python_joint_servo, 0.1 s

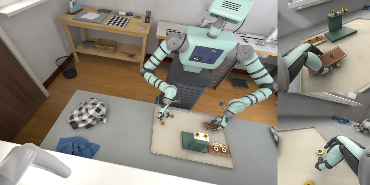R joints 18 36 -34 117 19 -92 141, 492 -202 791, 46 36 -81, 62 -79 1, 22, tips 14 16 90, 14 63 91, 5 37 62. L joints 39 59 -58 114 37 -45 99, 468 139 782, 0 -50 -86, -100 0 0, 19, tips 13 -16 104, 13 -58 105, 5 -36 60. Torso joints 226. Base. Camera 947 -378 1558, -65 -4 -76, -16 98 9
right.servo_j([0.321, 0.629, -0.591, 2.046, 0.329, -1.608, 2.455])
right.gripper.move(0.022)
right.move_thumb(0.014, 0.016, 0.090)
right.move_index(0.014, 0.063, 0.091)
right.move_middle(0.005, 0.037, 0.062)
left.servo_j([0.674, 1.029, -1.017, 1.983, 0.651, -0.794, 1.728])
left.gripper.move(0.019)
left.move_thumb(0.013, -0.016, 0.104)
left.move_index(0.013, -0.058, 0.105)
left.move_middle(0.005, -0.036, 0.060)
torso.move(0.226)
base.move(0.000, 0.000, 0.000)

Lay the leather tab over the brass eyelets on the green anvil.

right.servo_j([0.309, 0.631, -0.589, 2.044, 0.319, -1.599, 2.459])
right.move_thumb(0.014, 0.015, 0.090)
right.move_index(0.013, 0.063, 0.091)
left.servo_j([0.694, 1.034, -1.012, 2.001, 0.680, -0.823, 1.737])
left.gripper.move(0.002)
left.move_thumb(0.013, -0.022, 0.103)
left.move_index(0.013, -0.054, 0.105)
left.move_middle(0.005, -0.036, 0.057)
